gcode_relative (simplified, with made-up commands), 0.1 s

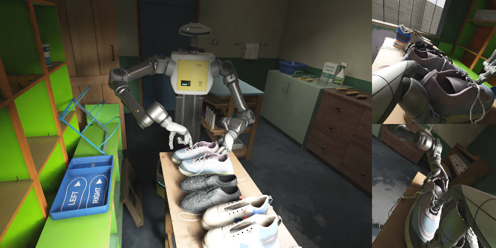R 650 -82 284, 8 10 -99, 7 99 11, 58, tips 10 0 134, 16 101 136, 7 47 80, -11 43 71. L 648 81 237, 7 -78 -63, -100 -7 -3, 66, tips 11 -5 134, 27 -87 136, 8 -88 135, -11 -91 131. Base. Camera 1611 -123 869, -90 6 -43, 4 100 5

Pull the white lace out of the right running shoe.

T1 G91 G1 X0.2 Y-0.1 Z-5.0 A-0.3 B0.1 C0.0 S57.5
T2 G91 G1 X0.0 Y0.0 Z0.0 A0.0 B0.0 C0.0 S51.1
